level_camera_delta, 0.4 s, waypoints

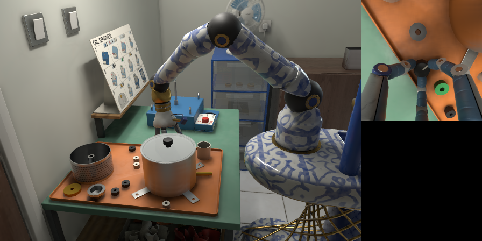R -68 572 929, 9 98 -19, -91 0 -41, 25, tips 0 -20 146, 17 11 146, -18 11 146. Base. Camera 594, -2 44 90, 100 4 0

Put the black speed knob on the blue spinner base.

R506471504501505500485t500508497i490494496m510494495 B500500500
